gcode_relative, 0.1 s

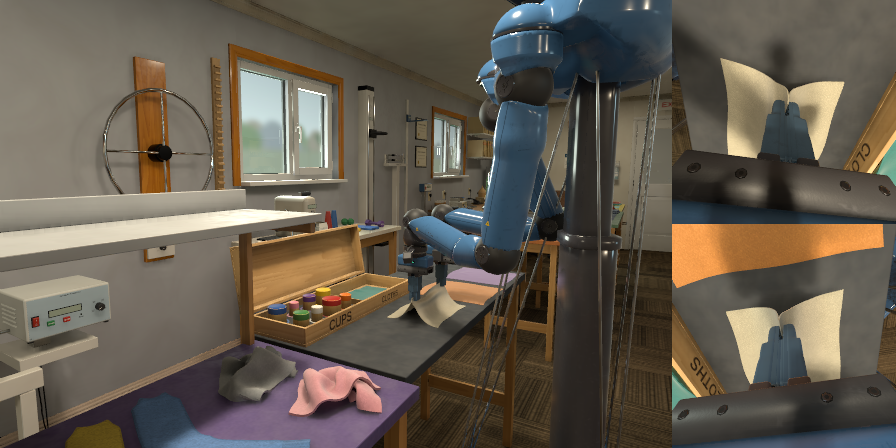R 240 -261 74, 1 0 -100, -93 37 -1, 2. L 314 -74 74, 0 0 -100, 93 -37 0, 2. Base. Camera 236 1239 441, 23 -97 -12, -97 -23 -1

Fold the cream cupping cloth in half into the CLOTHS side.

T1 G91 G1 X1.6 Y-0.4 Z7.5 A0.0 B0.2 C0.2 S0.0
T2 G91 G1 X1.1 Y-0.1 Z8.0 A0.0 B0.0 C0.0 S0.0
